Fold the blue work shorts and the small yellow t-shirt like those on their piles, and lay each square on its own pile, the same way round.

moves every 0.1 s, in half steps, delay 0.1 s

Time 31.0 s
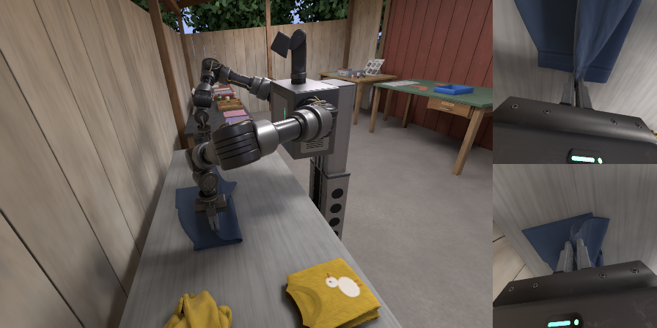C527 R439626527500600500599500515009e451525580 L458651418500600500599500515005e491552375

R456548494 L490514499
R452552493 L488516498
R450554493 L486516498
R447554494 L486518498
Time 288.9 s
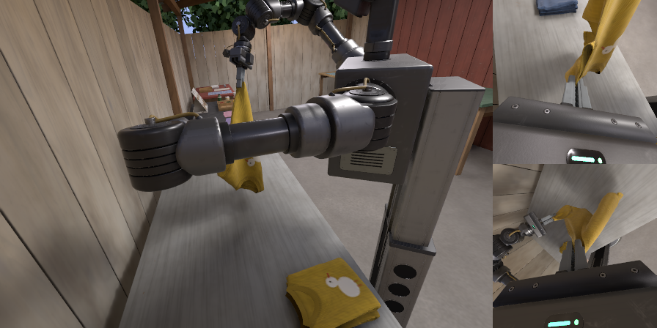C527 R492536487484592465538539584003e568471531 L466595444516570570595510469003e463536334

R512504502495500503500 L499468468486504506500
R510502503495498503500 L500470473486504506500e505450497
R509502505495500503500 L501470475485504508500e504452499
R511504504496500501500 L503470478485504508500e505456506
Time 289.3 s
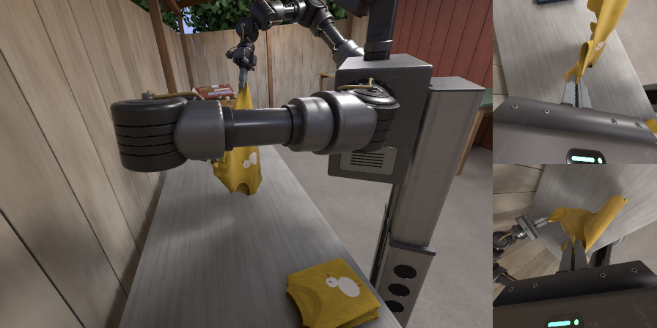C527 R494537488482591462537542583003e570473535 L466588437514577562593510466003e464527332

R513506504496500501500 L505470478486502506500
R515506507495500503500e520506517 L507466477486502506500
R518508510495500503500 L509462478486504506500
R520508509495500503500 L511460478485504508500
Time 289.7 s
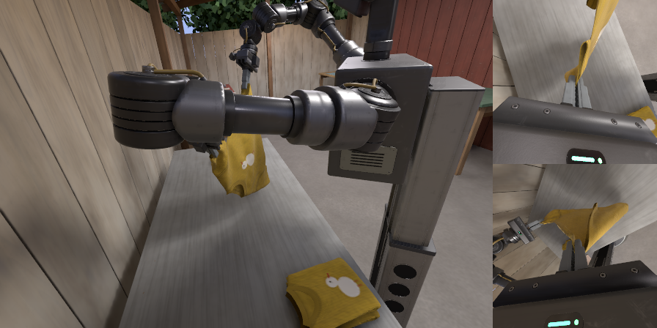C527 R497539489481589459537545581003e574474539 L467582432511584554592511463003e465518333

R520512509495500503500 L511458478485504508500
R520514509495500503500 L513458479486504506500
R520516509496500501500 L512456481486504506500
R520516509496500501500 L514454481486504506500
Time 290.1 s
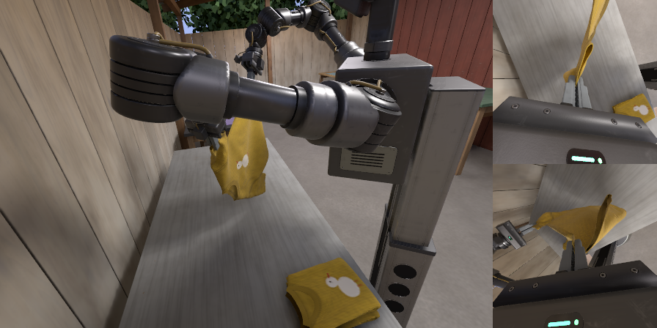C527 R501541491479587456536549579003e578477544 L469573428508589544591512459003e467508335

R521518507495500503500 L516452484486504506500e519444514
R523518505495498503500 L517452485486504506500
R521518507 L519454487485502508500
R520518504495500503500 L520456490485502508500
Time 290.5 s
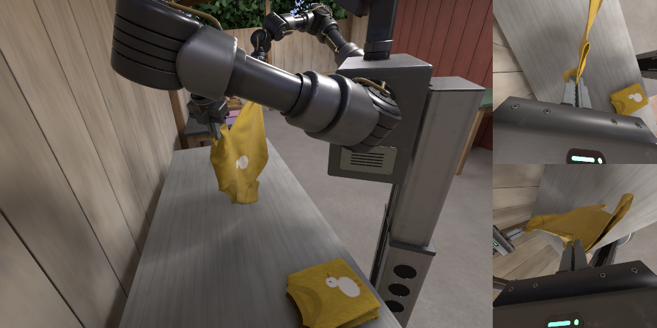C527 R506545492479585453535552578003e582481549 L472563424505594534589512456003e471497337

R518518502 L518456491486504506500
R516516501495500503500 L517460493486504506500
R515516500495500503500 L516462495487504507500e530446526
R515516500495500503500 L518464497487504507500e538440525
